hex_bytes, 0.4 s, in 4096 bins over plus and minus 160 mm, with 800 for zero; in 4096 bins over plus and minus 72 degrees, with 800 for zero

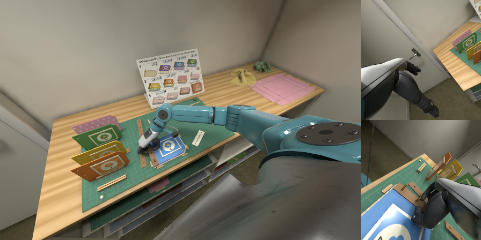R -143 555 309, 2 100 -4, -88 0 -47, 10, tips 18 29 107, 18 64 108, 6 45 63. L -515 159 -88, 0 100 0, 60 0 -80, 96, tips 15 12 123, 21 -106 124, 4 -106 125. Base. Head -37 47. Camera 572, 0 73 68, 100 0 0

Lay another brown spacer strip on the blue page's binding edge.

800800800800800800E587FB7808397EF889839800800800800800800800800800000800800800800800800800800800800800800800800
